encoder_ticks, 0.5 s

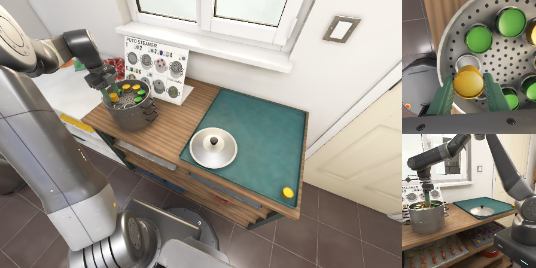R joints 44 41 65 0 73 -38, 429 -450 977, 0 0 -100, -11 -99 0, 38. Torso joints 414. Base. Camera -143 -71 1446, 21 -55 -81, -93 -36 0
2552,2515,2791,2049,2882,1613,38,414,0,0,2048

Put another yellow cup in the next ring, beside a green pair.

2552,2546,2829,2049,2816,1613,33,414,0,0,2048
